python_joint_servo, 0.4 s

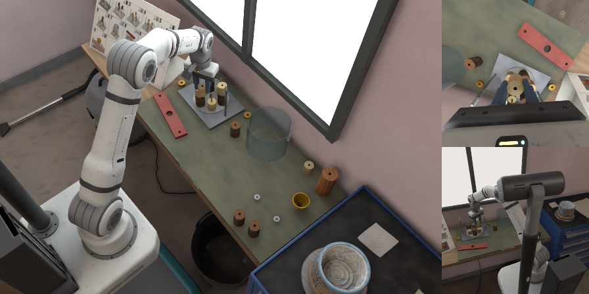R joints -22 36 90 -1 54 -2, 605 223 170, 0 -1 -100, -42 91 -1, 32. Torso joints 529. Base. Camera 8 -555 1285, 36 41 -84, 75 -66 0
arm.servo_j([-0.391, 0.631, 1.564, -0.010, 0.950, -0.032])
arm.gripper.move(0.032)
torso.move(0.529)
base.move(0.000, 0.000, 0.000)

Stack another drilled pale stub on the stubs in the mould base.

arm.servo_j([-0.435, 0.696, 1.464, -0.006, 0.981, 0.010])
arm.gripper.move(0.026)
